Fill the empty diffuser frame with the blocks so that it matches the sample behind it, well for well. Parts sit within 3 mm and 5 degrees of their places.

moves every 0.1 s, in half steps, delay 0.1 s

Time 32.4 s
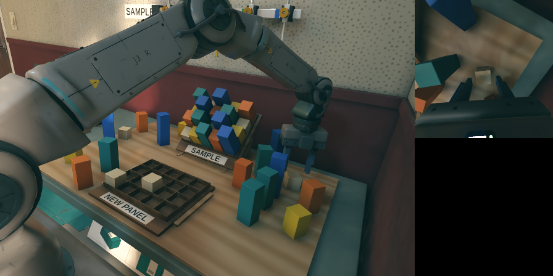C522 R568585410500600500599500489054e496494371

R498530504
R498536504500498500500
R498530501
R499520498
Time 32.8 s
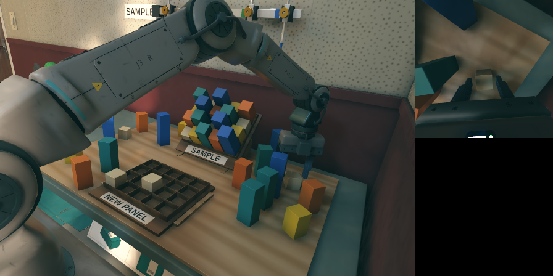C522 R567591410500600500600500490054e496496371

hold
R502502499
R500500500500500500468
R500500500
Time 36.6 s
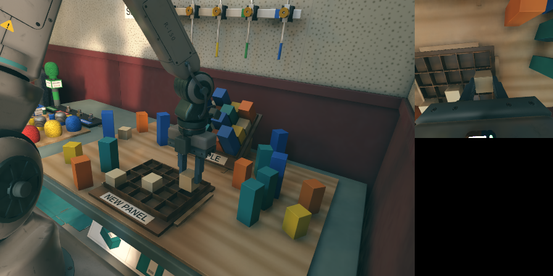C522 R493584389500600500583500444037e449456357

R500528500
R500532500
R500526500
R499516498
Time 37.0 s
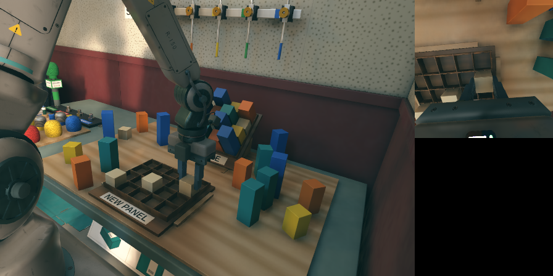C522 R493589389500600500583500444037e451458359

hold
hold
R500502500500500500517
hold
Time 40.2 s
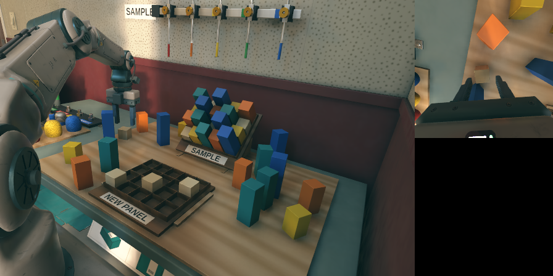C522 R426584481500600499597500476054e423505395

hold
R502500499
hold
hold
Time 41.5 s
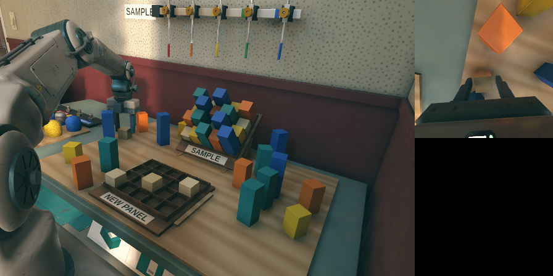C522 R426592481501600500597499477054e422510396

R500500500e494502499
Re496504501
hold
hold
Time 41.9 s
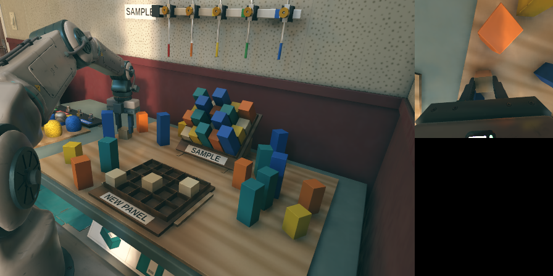C522 R426592481501600500597499477037e422510396

hold
hold
R501482497
R504464495
R516458477500504500500
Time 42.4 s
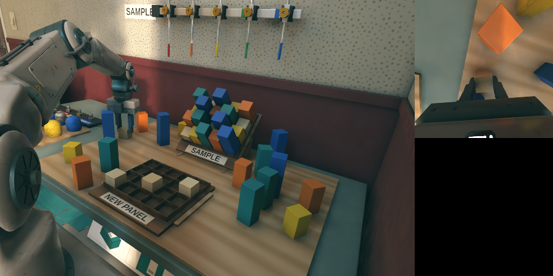C522 R426591481501600500597499477037e422510396

R533464456500508500500
R545470435500510500500
R556474423498512501500
R561478415498512501500e503418454
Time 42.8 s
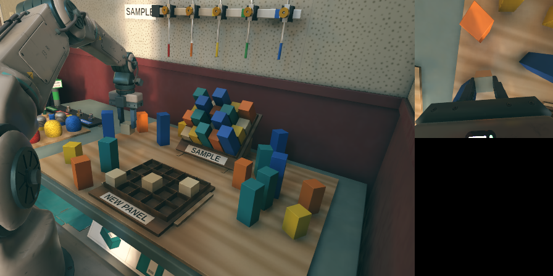C522 R432584473501600500596500473037e421495390

R562480414500514500500
R560484413500514500500
R562488414498514501500
R563490416497514499500
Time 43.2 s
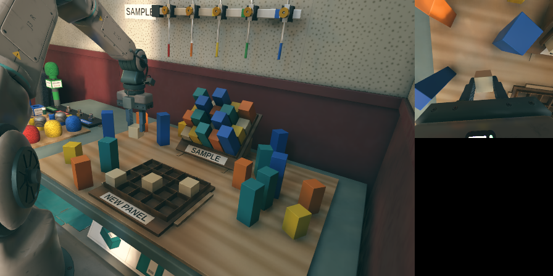C522 R444580455500600501593500464037e423478380

R562490414499514498500
R561492412500514500500
R562494414500514500500e520460462
R562498417498514501500
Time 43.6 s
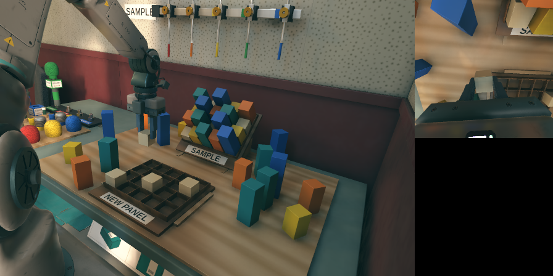C522 R457578437500600501589500454037e428467371

R557502420498512501500
R549508430499510498500
R539514447499508498500
R522524468500506500500
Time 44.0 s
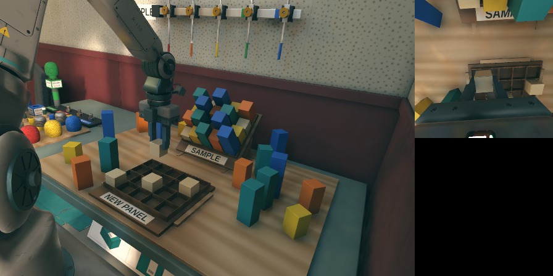C522 R470578420500600500584500446037e433461365

R511528488
R503522498
R500512500
hold
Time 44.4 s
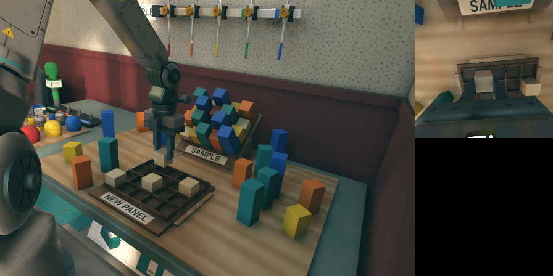C522 R473583416500600500583500444037e436462366

hold
hold
R497514499
R494528499499500498500
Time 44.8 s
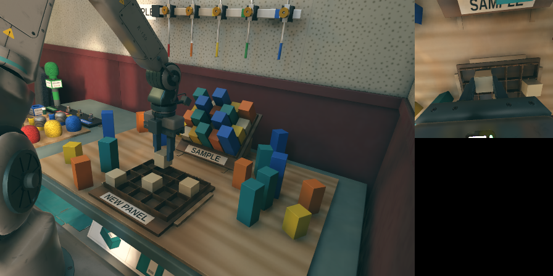C522 R473584416500600500583500444037e436462366

R497532499
R498528501
R500516500
hold
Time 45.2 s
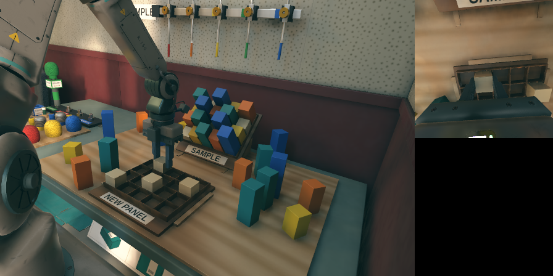C522 R472590416501600500583499444037e436465370

hold
R500502500500500500517
hold
hold
hold
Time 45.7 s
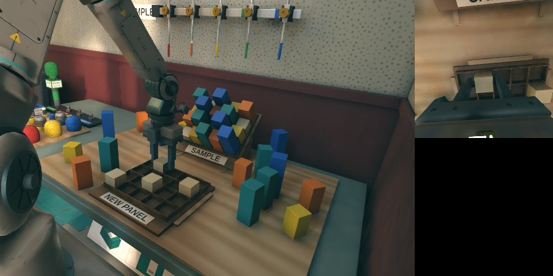C522 R472590416501600500583499444054e436465370

R499486498
R496464501
R481440504500496500500e477474467
R460426508500490500500e468466454
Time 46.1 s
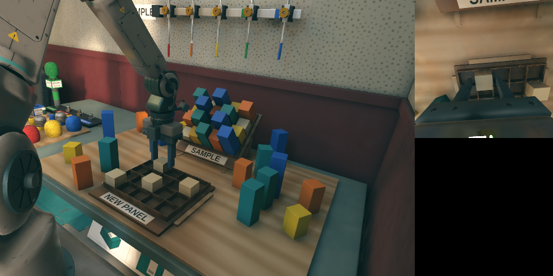C522 R472587416501600500583499444054e435463368

R435426511500486500500e465466449
R417438513500484500500e464472454
R406454515500480500500e464482464
R400468517500478500500e465490473
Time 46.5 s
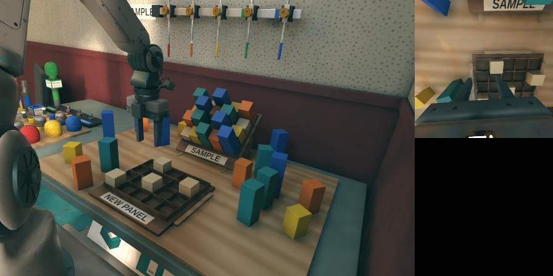C522 R459572418501600500588499452054e428456358

R397480519498480501500e464496483
R394490519498480501500e464502490
R393498520501478502500e463506496
R393504520501478502500
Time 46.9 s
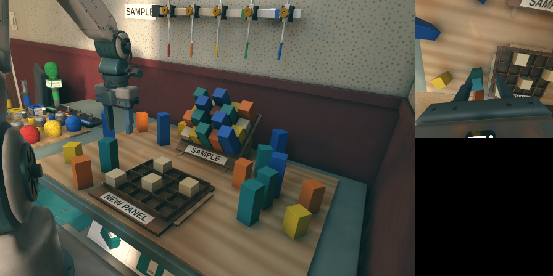C522 R437567422501600499594499466054e421455354

R394512519500478500500
R394520519500478500500
R403528518500480500500
R416536516501482502500
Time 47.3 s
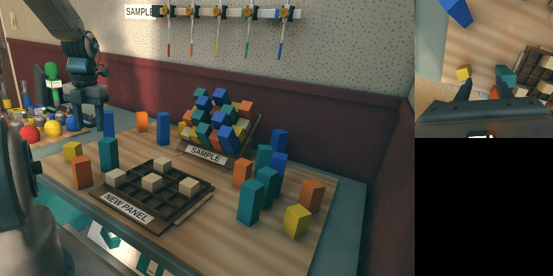C522 R415570426501600500598499482054e412458355

R439542510501486502500
R467542505
R489534502500498500500
R498518501
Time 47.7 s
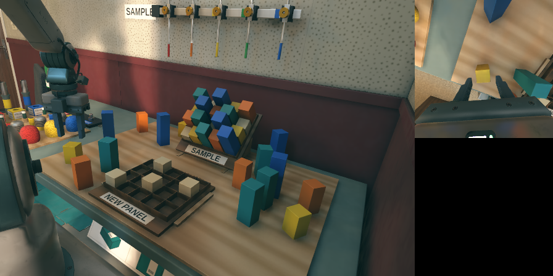C522 R401578428500600500600500492054e406464359

R500506500
hold
hold
hold
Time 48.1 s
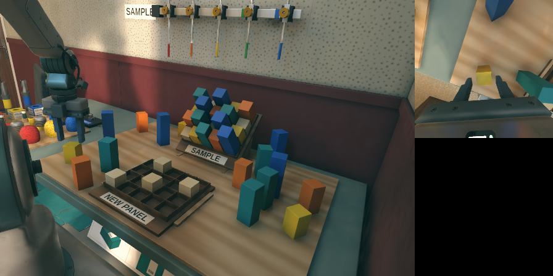C522 R401581428500600500600500492054e406465361

R502512499500502500500
R502526499
R502532499500502500500
R502528499
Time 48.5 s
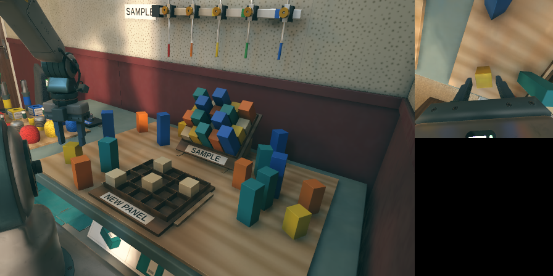C522 R401584428500600500600500491054e405466362

R502518499
R500508500
hold
R500500500500500500468
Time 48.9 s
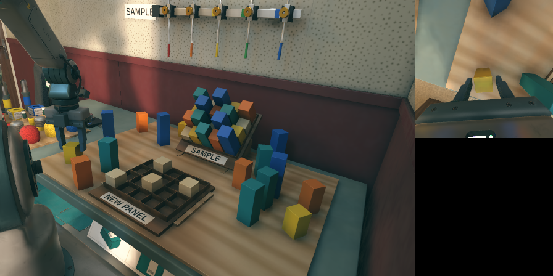C522 R401587428500600500600500490054e405468364

R500500500
hold
hold
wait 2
R500474500e498490487
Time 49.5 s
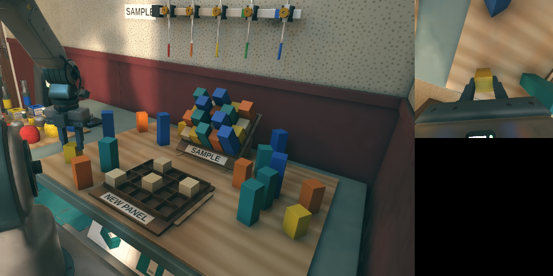C522 R401587428500600500600500490037e405468364

R503446498e504476473
R510418490500502500500e515460458
R522404483500506500500e526452449
R540406470500512500500
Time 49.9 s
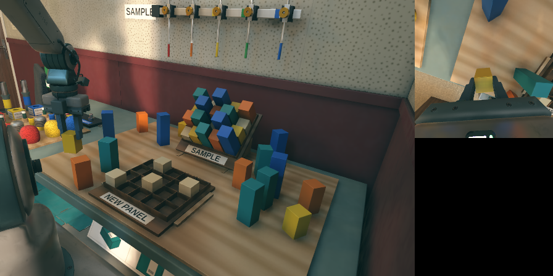C522 R403575427500600500599500489037e406463359

R557418456500516500500
R574440445498520501500
R582460439498522501500
R587480436500522500500
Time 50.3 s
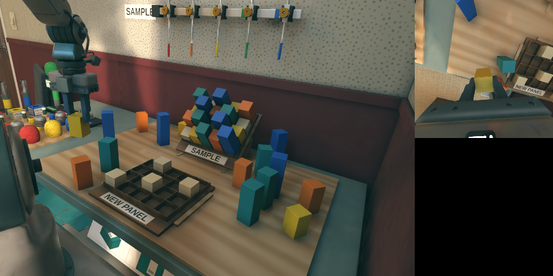C522 R416559418500600500597500477037e415452345

R589494432499524498500
R591504431499524498500
R590514434500524500500
R587524436500524500500
